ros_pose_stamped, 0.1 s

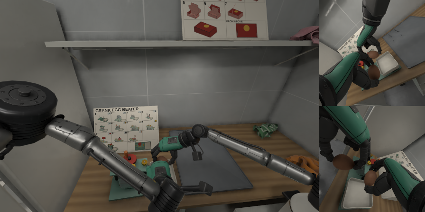R 477 -15 1054, 3 20 -98, 13 97 20, 49, tips 15 14 124, 24 77 125, 6 78 125, -10 43 55, -22 42 51. L 379 -12 1067, 20 3 -98, -97 -12 -21, 49, tips 15 -15 125, 23 -80 125, 6 -77 125, -10 -43 56, -22 -41 51. Base. Head 0 28. Camera 94 1 1534, 88 0 -47, 0 -100 0
right_pose: {position: {x: 0.4773, y: -0.0145, z: 1.0537}, orientation: {x: 0.067, y: 0.993, z: 0.102, w: 0.007}}
right_gripper: {position: 0.0489}
right_thumb: {thumb_x: 0.0148, thumb_y: 0.0136, thumb_z: 0.1244}
right_index: {index_x: 0.0236, index_y: 0.0770, index_z: 0.1253}
right_middle: {middle_x: 0.0062, middle_y: 0.0780, middle_z: 0.1254}
right_ring: {ring_x: -0.0100, ring_y: 0.0430, ring_z: 0.0554}
right_little: {little_x: -0.0221, little_y: 0.0416, little_z: 0.0505}
left_pose: {position: {x: 0.3787, y: -0.0116, z: 1.0666}, orientation: {x: -0.745, y: 0.659, z: -0.068, w: 0.078}}
left_gripper: {position: 0.0486}
left_thumb: {thumb_x: 0.0149, thumb_y: -0.0146, thumb_z: 0.1245}
left_index: {index_x: 0.0230, index_y: -0.0796, index_z: 0.1255}
left_middle: {middle_x: 0.0063, middle_y: -0.0769, middle_z: 0.1254}
left_ring: {ring_x: -0.0102, ring_y: -0.0429, ring_z: 0.0560}
left_little: {little_x: -0.0219, little_y: -0.0414, little_z: 0.0506}
base: {forward: 0.0000, left: 0.0000, turn_left: 0.000}
head: {pan: -0.001, tilt: 0.488}

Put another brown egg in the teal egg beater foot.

right_pose: {position: {x: 0.4759, y: -0.0151, z: 1.0545}, orientation: {x: 0.067, y: 0.992, z: 0.102, w: 0.008}}
right_gripper: {position: 0.0343}
right_thumb: {thumb_x: 0.0160, thumb_y: 0.0267, thumb_z: 0.1234}
right_index: {index_x: 0.0229, index_y: 0.0712, index_z: 0.1246}
right_middle: {middle_x: 0.0062, middle_y: 0.0718, middle_z: 0.1243}
right_ring: {ring_x: -0.0102, ring_y: 0.0424, ring_z: 0.0558}
right_little: {little_x: -0.0216, little_y: 0.0415, little_z: 0.0509}
left_pose: {position: {x: 0.3771, y: -0.0122, z: 1.0674}, orientation: {x: -0.745, y: 0.659, z: -0.068, w: 0.078}}
left_gripper: {position: 0.0338}
left_thumb: {thumb_x: 0.0150, thumb_y: -0.0265, thumb_z: 0.1233}
left_index: {index_x: 0.0220, index_y: -0.0765, index_z: 0.1250}
left_middle: {middle_x: 0.0063, middle_y: -0.0697, middle_z: 0.1242}
left_ring: {ring_x: -0.0106, ring_y: -0.0424, ring_z: 0.0557}
left_little: {little_x: -0.0214, little_y: -0.0414, little_z: 0.0505}
base: {forward: 0.0182, left: 0.0001, turn_left: 0.002}
